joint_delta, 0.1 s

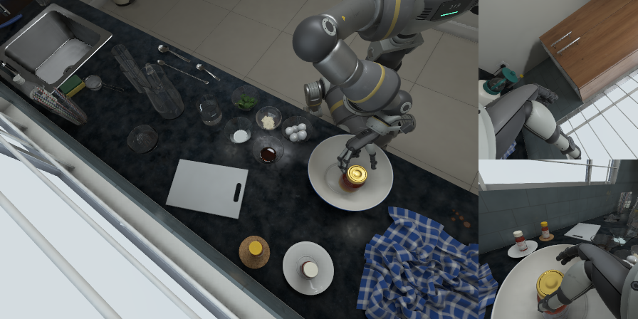R joints -41 130 29 135 -136 92 18, 522 -329 127, 70 -7 -71, -10 -99 0, 73, tips 13 -3 105, 20 82 106, 5 82 105, -8 34 55, -18 33 50. L joints 110 15 -67 117 -163 77 -10, 523 -148 526, 39 -90 17, -92 -39 1, 81, tips 13 10 103, 18 -89 104, 3 -90 105, -11 -90 102, -24 -88 86. Torso joints 247. Camera 743 -630 877, -40 -5 -92, 16 98 -13

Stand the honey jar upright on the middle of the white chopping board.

R466515500476485487516494t500504500i500496500m500494500r500500500l500500500
